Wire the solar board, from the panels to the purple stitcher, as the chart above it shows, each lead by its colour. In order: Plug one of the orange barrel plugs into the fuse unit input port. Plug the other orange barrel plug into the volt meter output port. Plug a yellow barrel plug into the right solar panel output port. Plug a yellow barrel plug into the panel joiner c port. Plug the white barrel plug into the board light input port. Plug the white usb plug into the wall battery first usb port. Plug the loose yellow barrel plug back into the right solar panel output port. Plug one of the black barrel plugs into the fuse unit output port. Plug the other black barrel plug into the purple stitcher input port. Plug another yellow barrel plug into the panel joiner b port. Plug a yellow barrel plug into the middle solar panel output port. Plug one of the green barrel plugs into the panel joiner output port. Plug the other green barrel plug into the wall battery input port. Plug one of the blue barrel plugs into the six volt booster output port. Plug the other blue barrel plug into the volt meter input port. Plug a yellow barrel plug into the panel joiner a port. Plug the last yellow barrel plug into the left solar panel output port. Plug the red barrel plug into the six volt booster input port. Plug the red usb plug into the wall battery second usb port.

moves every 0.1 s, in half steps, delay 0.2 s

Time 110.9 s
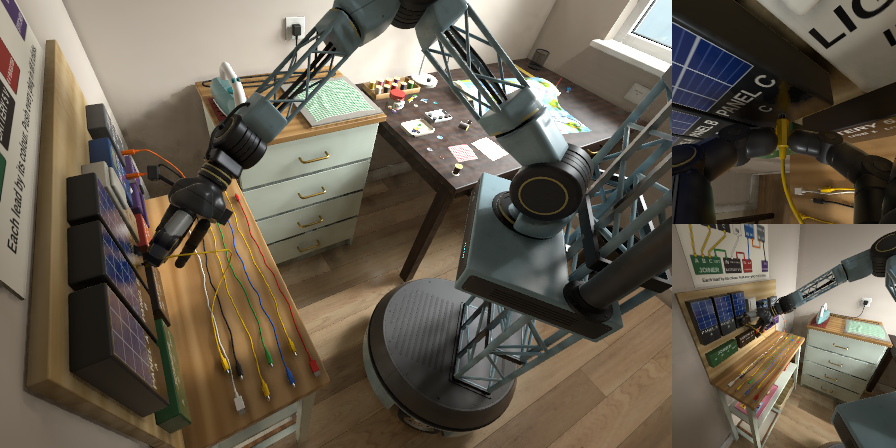C548 R431632335455544422473577559007t500483657i530621660m500513659r470622659e543542447

R498498499i500490507r500492506
R495500496r500492505
R492500493i500491506r500492505
R488502489r500492505
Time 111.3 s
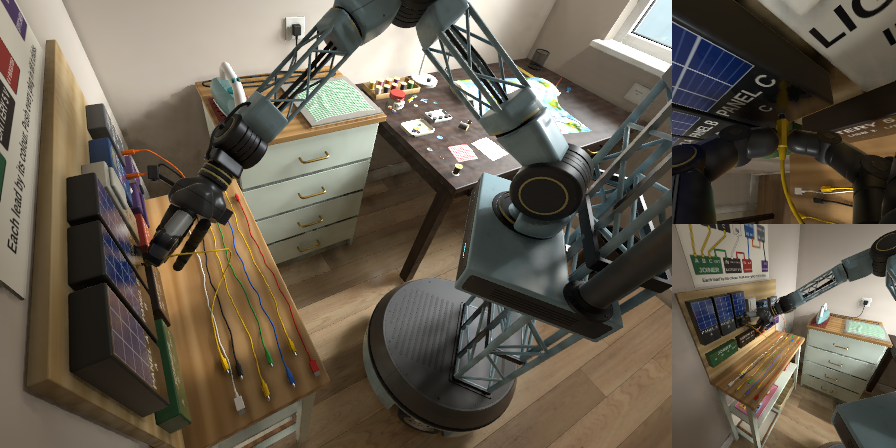C548 R432632335455544423474576559005t500483657i530617664m500512659r470611667e543541446

R486502488r500492505
R484502488r500492504
R484504488
R487504491
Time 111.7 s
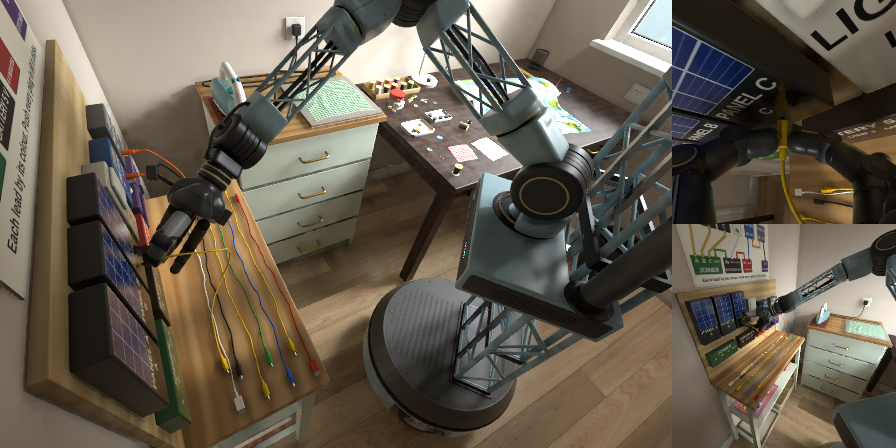C548 R431632335454545424475576560005t500483657i530616664m500512659r470603673e543541445

R493502496r500497501
R498502499
R500500500
R500500500
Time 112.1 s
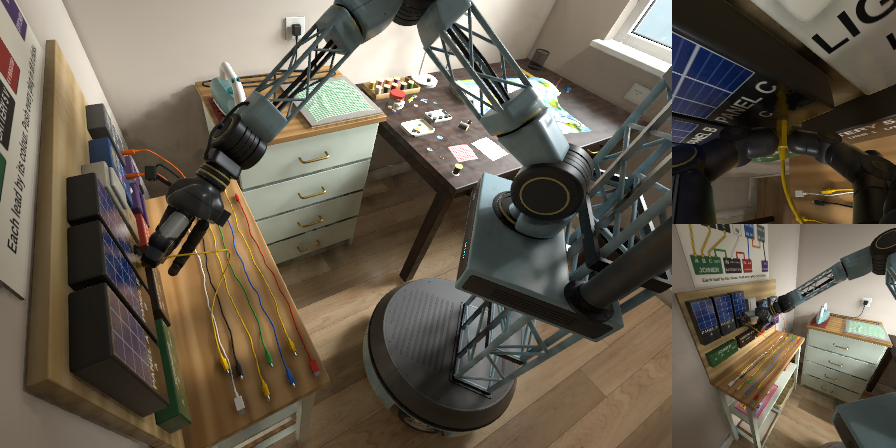C548 R431631335453546424477576561005t500483657i530616664m500512659r470596676e543540445

hold
hold
R500500500t500506497i500496503m500489495
Rt500500499i500501500m500499500
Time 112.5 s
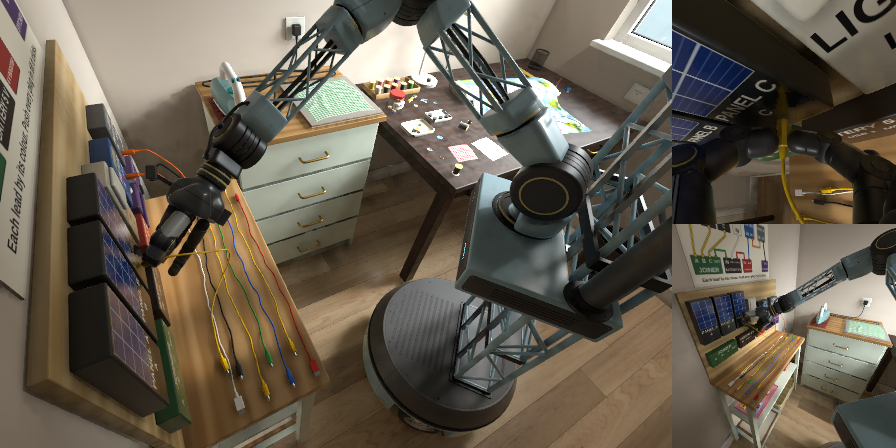C548 R431631335454546424476576560005t500483657i530616664m500512659r470595676e543540445

Rt500499500i500501500m500500499
Rm500500499
R498502499t500499500i500502499m500500499
R498502499m500500499
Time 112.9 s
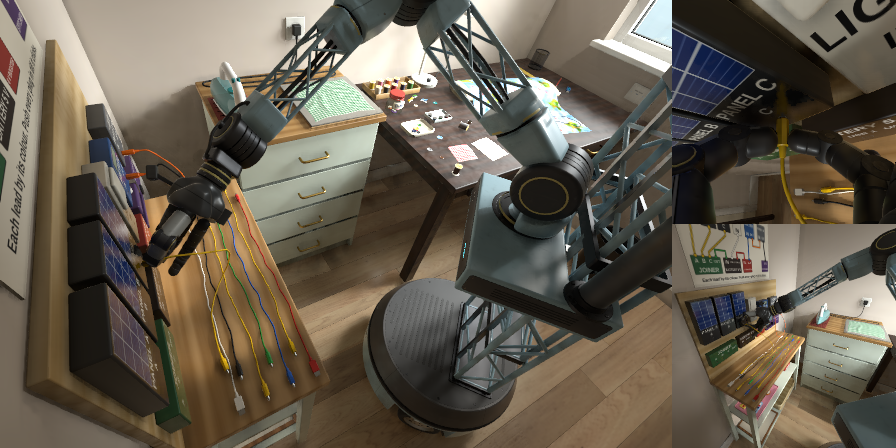C548 R431631335454545423475576560009t500482658i530617664m500514660r470595676e543540446

Rt500496499m500503499
R498502499i500501499
Ri500499501m500503499
Rt500500501i500498501m500501500
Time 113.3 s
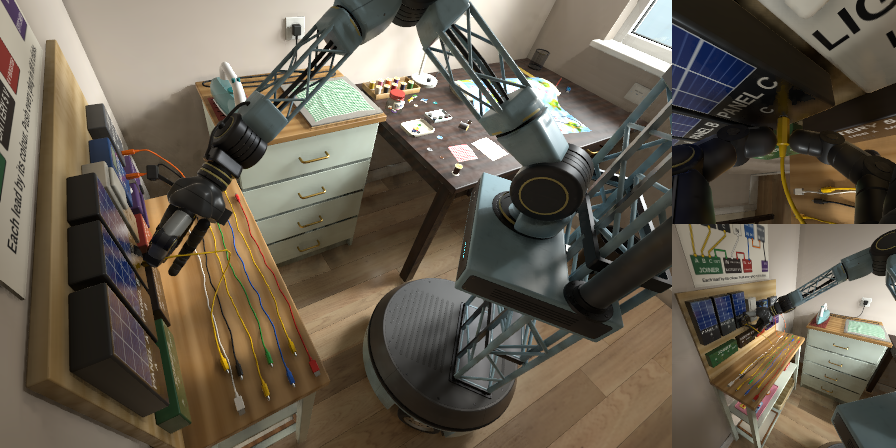C548 R431631335454545423474576559012t500480657i530618663m500516659r470595676e543541446

Rt500503501i500507494m500499501r500530481
Rt500506501m500497501
Rm500496501
Rt500505500m500495500
